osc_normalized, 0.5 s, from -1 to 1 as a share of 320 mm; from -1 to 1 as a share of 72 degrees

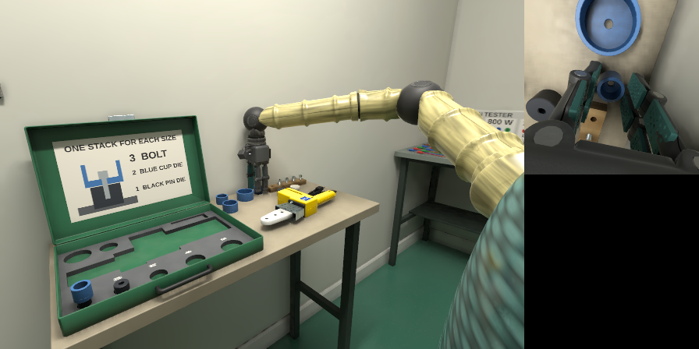R 789 -510 832, 0 0 -100, 94 -35 0, 36. Base. Camera 202 214 1142, 59 -76 -28, -79 -61 -2

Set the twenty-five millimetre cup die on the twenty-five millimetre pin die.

[-0.001, 0.011, 0.041, 0.002, 0.001, 0.000, 1.00, 0.000, 0.000, 0.000]
